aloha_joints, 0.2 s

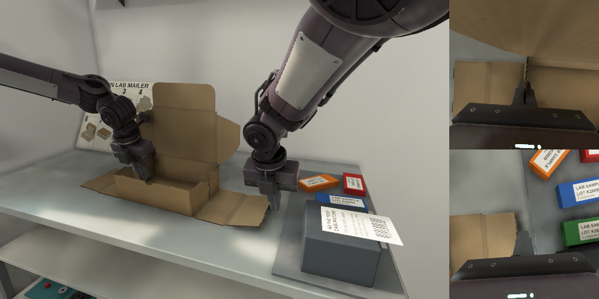R joints 24 45 -55 78 -33 -39 79, 502 -287 810, 35 -5 -94, 6 -100 8, 0. L joints 26 25 -58 76 -34 -55 92, 484 104 807, 30 2 -95, 6 -100 0, 2. Torso joints 895. Base. Camera -5 -414 1123, 84 43 -33, 46 -89 0
[0.446, 0.428, -1.021, 1.321, -0.595, -0.953, 1.603, 0.02, 0.417, 0.778, -0.963, 1.359, -0.578, -0.672, 1.382, 0.00, 0.895, 0.000, 0.000, 0.000]

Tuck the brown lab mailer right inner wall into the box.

[0.448, 0.411, -1.013, 1.285, -0.618, -0.936, 1.595, 0.00, 0.414, 0.765, -0.961, 1.383, -0.583, -0.705, 1.395, 0.00, 0.895, 0.000, 0.000, 0.000]
